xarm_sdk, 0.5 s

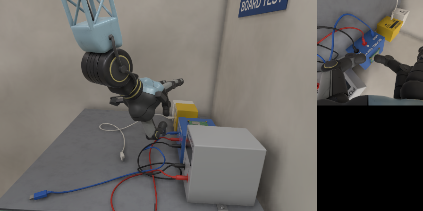R 823 -197 128, 76 21 -62, 48 46 75, 19, tips 0 -22 158, 30 124 157, 0 20 160, -30 124 157. Camera 413 -744 378, 55 79 -29, 83 -55 7
arm.set_servo_cartesian([822.6, -197.3, 128.1, 129.6, 14.6, 116.9])
arm.set_gripper_position(104)
arm.move_thumb(0.0, -22.2, 157.6)
arm.move_index(30.3, 124.2, 157.0)
arm.move_middle(0.0, 19.8, 160.3)
arm.move_ring(-30.3, 124.3, 157.0)

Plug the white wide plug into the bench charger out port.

arm.set_servo_cartesian([798.6, -174.9, 138.6, 137.1, 22.1, 105.2])
arm.set_gripper_position(105)
arm.move_thumb(0.0, -22.1, 157.8)
arm.move_index(30.3, 124.3, 156.9)
arm.move_middle(0.0, 20.1, 159.9)
arm.move_ring(-30.3, 124.4, 156.9)
